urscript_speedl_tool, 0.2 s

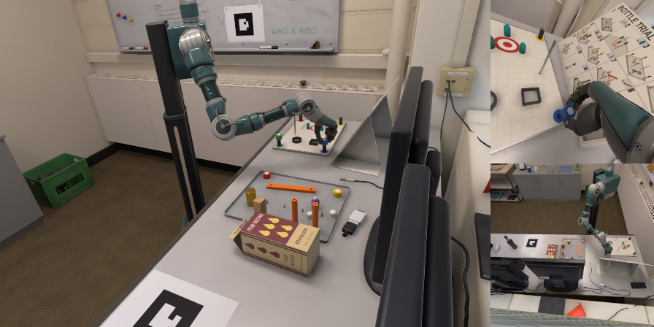R 278 613 1234, 0 100 3, 93 -1 36, 21, tips 15 29 124, 24 66 125, 6 64 125, -10 43 56, -22 42 51. Base. Camera 1420, -5 49 87, 99 10 0

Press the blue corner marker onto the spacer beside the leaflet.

speedl(in_tool([0.000, -0.001, 0.034, 0.00, 0.00, 0.00]), a=5)
rq_move(241)
set_thumb([0.000, 0.011, -0.008])
set_index([-0.002, -0.009, -0.003])
set_middle([-0.002, -0.006, -0.005])
set_ring([0.000, 0.000, 0.000])
set_little([0.000, 0.000, 0.000])
set_base([0.000, 0.000, 0.00])
